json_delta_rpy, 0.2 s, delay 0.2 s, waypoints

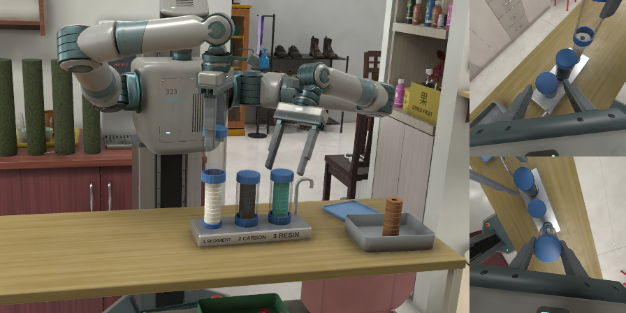R 616 -89 255, 0 0 -100, 79 -62 0, 57. L 625 99 174, 35 -45 -82, -79 -62 0, 76. Camera 1901 -567 607, -89 37 -28, 37 93 4

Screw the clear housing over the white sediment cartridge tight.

{"right": {"position": {"x": -0.3, "y": -0.5, "z": -74.8}, "rotation": {"roll": 0.3, "pitch": 0.0, "yaw": -0.2}, "grip": 0.37}, "left": {"position": {"x": 17.3, "y": -21.9, "z": -39.0}, "rotation": {"roll": -0.3, "pitch": 0.0, "yaw": 0.5}}}
